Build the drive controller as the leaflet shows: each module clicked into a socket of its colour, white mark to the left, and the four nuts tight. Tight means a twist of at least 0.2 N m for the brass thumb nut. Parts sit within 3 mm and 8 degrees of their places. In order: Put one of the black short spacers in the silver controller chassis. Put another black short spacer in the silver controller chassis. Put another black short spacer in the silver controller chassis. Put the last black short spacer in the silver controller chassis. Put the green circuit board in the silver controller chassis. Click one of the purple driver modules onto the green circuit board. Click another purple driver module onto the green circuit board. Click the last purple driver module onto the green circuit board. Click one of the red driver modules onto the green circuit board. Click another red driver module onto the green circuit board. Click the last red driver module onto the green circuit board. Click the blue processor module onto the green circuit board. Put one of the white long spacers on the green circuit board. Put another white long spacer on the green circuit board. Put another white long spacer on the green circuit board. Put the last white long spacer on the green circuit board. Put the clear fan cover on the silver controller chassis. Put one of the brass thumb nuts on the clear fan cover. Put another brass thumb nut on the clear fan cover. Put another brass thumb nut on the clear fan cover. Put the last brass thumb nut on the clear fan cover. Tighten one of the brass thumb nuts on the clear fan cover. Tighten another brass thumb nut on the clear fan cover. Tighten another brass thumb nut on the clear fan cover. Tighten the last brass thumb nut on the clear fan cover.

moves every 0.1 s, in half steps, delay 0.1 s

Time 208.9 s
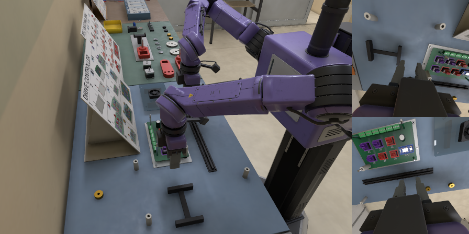C540 R517648444500600500479500598030e533580525 L502656375501600500479500598031e574569345

L442522369e485556463
L442522369e482560468
L446524376e481562477
L452526389
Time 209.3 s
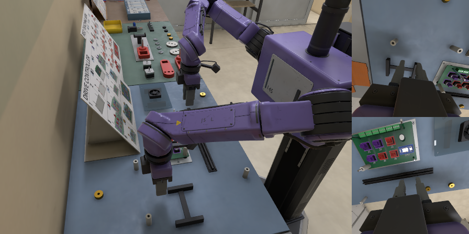C540 R517648443500600500479500598030e533580525 L493660354501600500479500598031e572578339

L462528415
L476528447
L486524475
L495514491499500502500
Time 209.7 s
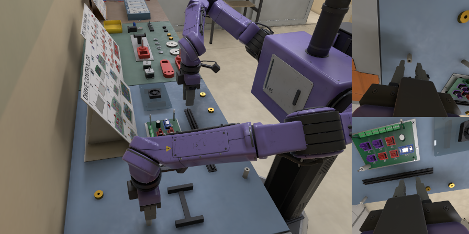C540 R517648443500600500479500598030e533580525 L488664341501600500479500598031e568587337

hold
hold
hold
hold
L498514501
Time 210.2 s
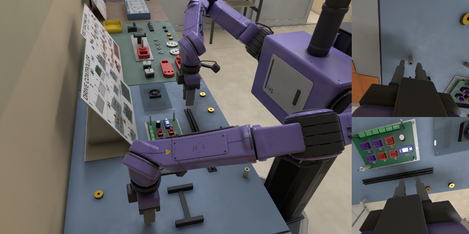C540 R517648444500600500479500598030e533580525 L487665340500600500479500598031e568588337

L498526501
L500538500
L500536500
L500526500
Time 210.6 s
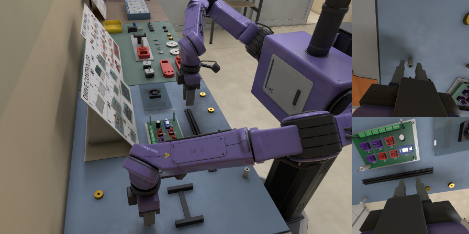C540 R517648444500600500479500598030e533580525 L487669340500600500479500598031e567589337

hold
hold
hold
L500500500500500500469
hold
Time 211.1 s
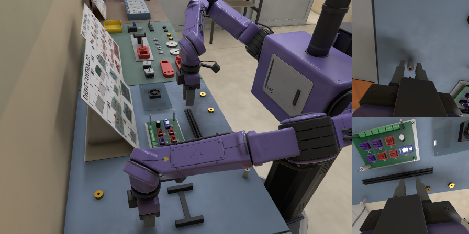C540 R517648444500600500479500598030e533580525 L487672340500600500479500598031e567591337

hold
hold
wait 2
L501486502
L500468508
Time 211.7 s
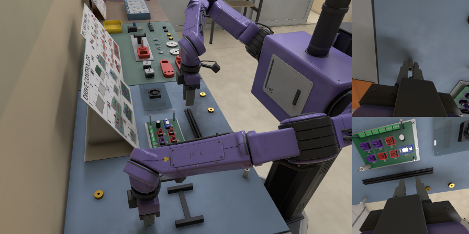C540 R517648444500600500479500598030e533580525 L487672340500600500479500598015e567591337

L501444533
L504430561
L507430594
L507440615e501456537
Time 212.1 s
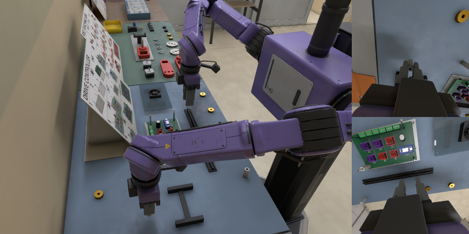C540 R517648443500600500479500598030e533580525 L487664345500600500479500598015e568586339

L507454629e495464545
L507462636e492470550
L508466638e491472559
L508468639e488476564
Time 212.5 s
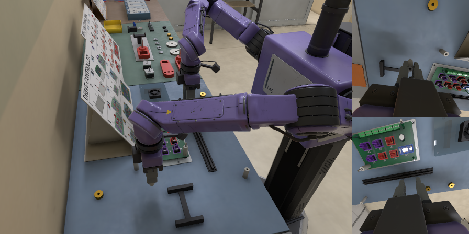C540 R517648444500600500479500598030e533580525 L488656365500600500479500598015e567580345

L508468639e489480568
L510470637
L507476623
L507486607
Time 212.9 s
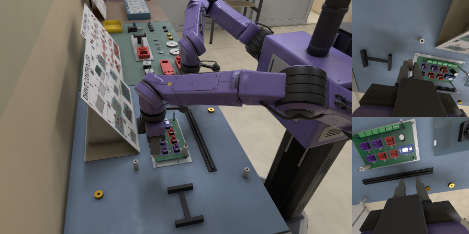C540 R517648444500600500479500598030e533580525 L489651387500600499479500598015e565576356

L504500576
L502510548
L501512523
hold
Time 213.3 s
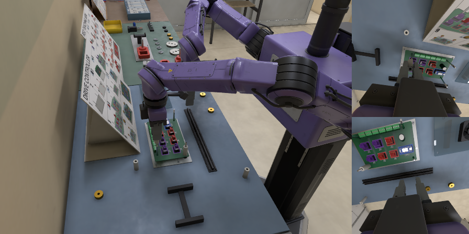C540 R517648444500600500479500598030e533580525 L490651399500600500479500598015e564576364

hold
L502502499
hold
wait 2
L500502500
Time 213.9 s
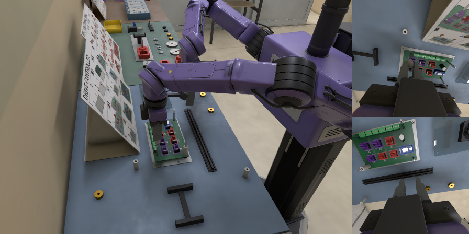C540 R517648444500600500479500598030e533581525 L490652400500600500479500598015e564576365

L498504501
L499510502
L498516501
L500530500
L500542500
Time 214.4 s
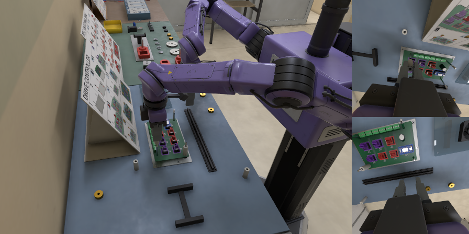C540 R517648444500600500479500598030e533581525 L490653400500600500479500598015e563577365

L502560499e488526495
L500570500
L500566500
L500550500
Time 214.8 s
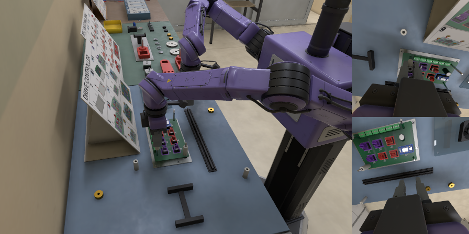C540 R517648444500600500479500598030e533581525 L490661400500600500479500598015e562580365

L500528500
hold
hold
hold
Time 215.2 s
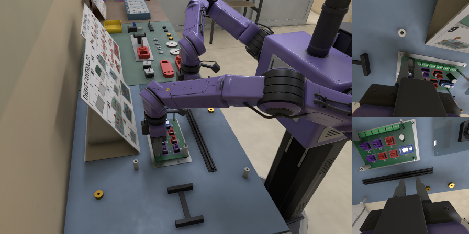C540 R517648444500600500479500598030e533581525 L490667400500600500479500598015e560583365

L500500500500500500513
hold
hold
hold
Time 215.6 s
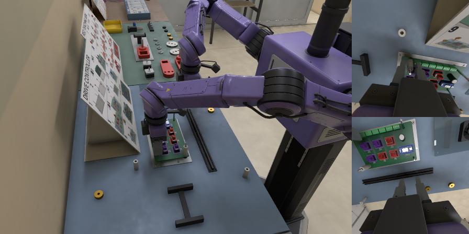C540 R517648444500600500479500598030e533581525 L490667400500600500479500598028e560583365

R501500498 L500498500
R509502489 L500486500
R519506473 L501466498
R540512446e479486450 L502434487500496500500
R558516422e471482425 L508412471500494500500
R573520401e468476401 L512414436500486500500
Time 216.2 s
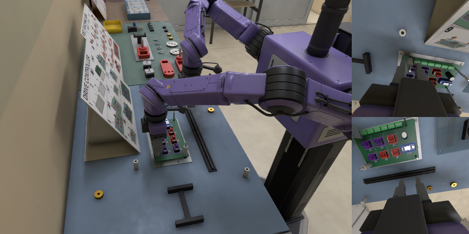C540 R519649440500600500479500598030e532579522 L490664400500600500478500598028e561581365

R582522390e472474385 L520436404500480500503
R585524385e479476373 L522460377500474500500
R585524385e486482369 L522476364502470499500
R585526385e494486366 L521484360501470498500
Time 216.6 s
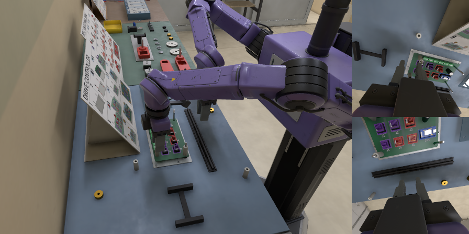C540 R531652425500600501479499598030e527575505 L492652388499600500469500595031e567573357

R585524385e501492364 L518486363499470498500
R587524384e509498364 L517488374499472498500
R587524386e518504365 L514490392500476500500
R585524387e527508367 L511494417500482500500
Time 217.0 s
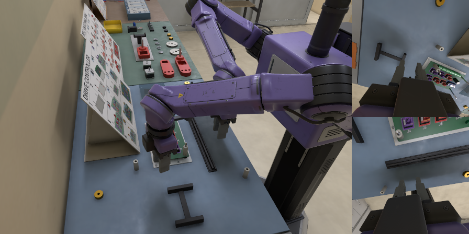C540 R544656407500600501479499598030e527573483 L495649366500600500454500589031e573570346

R584526389e533514373 L508494443500488500500
R576528398e535520385 L505498469
R564530414e534522404 L502498487
R545530441e524522432
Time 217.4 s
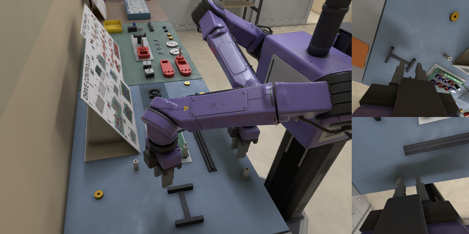C540 R557660389500600501479499598030e531575463 L497649355500600501447499585031e576570341

R527528465
R512520484
hold
hold
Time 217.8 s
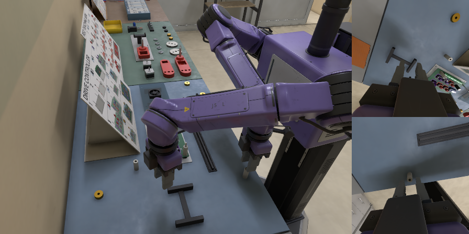C540 R563665382500600501479499598030e535578454 L497648354500600501447499585031e576570341

L500500500
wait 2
R500512500
R500526500
R500536500 L500500500
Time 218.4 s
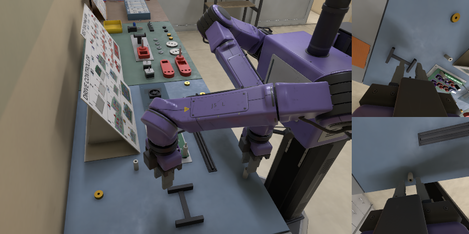C540 R563666381500600500479500598030e535578453 L497648354500600501447500585031e576570341

R500536500
R500524500
R500514500
hold
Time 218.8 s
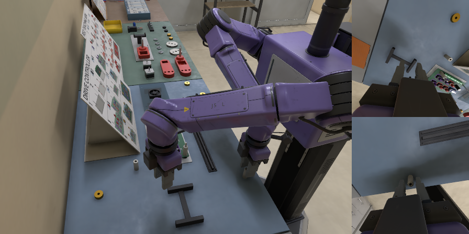C540 R563671381500600500479500598030e535580452 L497649354500600501447500585031e576570341

hold
hold
R500500500500500500470
hold
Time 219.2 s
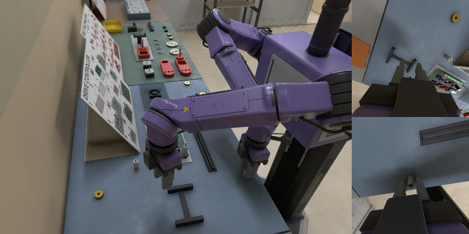C540 R563672381500600500479500598030e535581451 L497649354500600501447500585031e576570341

hold
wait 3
R495486506
R489470512e492490521
R467454535e480478552
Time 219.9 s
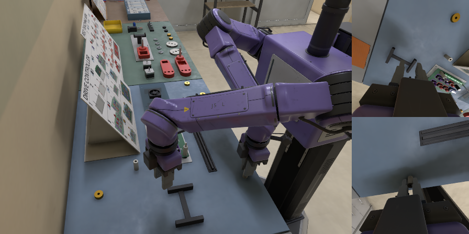C540 R563671381500600500479500598015e535581452 L497649354500600501447499585031e576570341

R445448560e470474580
R425452585e462474605
R415458599e463478620
R408466605e467486627
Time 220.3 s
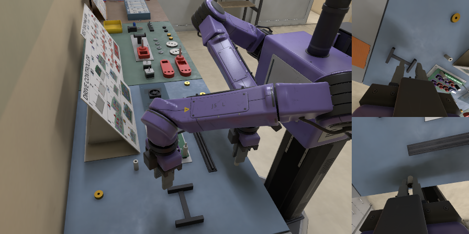C540 R555663390500600499479501598015e531577462 L497649354500600501447499585031e576570340

R405468608e474492631
R405472608e481498631
R403472608e489502631
R403472608e498506628
